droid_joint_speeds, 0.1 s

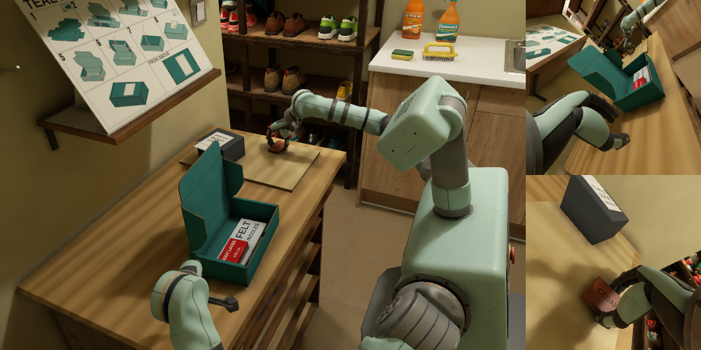R joints 61 72 -29 73 88 -78 39, 659 -461 24, 0 0 -100, 99 -11 0, 41, tips 13 12 104, 18 65 105, 3 66 105. L joints 42 57 10 115 120 -102 18, 507 256 111, 15 -21 -97, -57 78 -26, 30, tips 13 -18 104, 17 -61 105, 4 -61 105. Torso joints 146. Base. Camera 118 688 767, 39 -73 -56, -90 -44 -4

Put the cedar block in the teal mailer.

[0.01, 0.02, 0.00, 0.03, 0.02, -0.04, 0.03, 0.68, 0.000, 0.000, 0.000, 0.000, 0.000, 0.000, 0.000, 0.000, 0.000, 0.00, 0.00, 0.00, 0.00, 0.00, 0.00, -0.01, 0.63, 0.000, 0.000, 0.000, 0.000, 0.000, 0.000, 0.000, 0.000, 0.000, 0.000, 0.000, 0.000, 0.00]
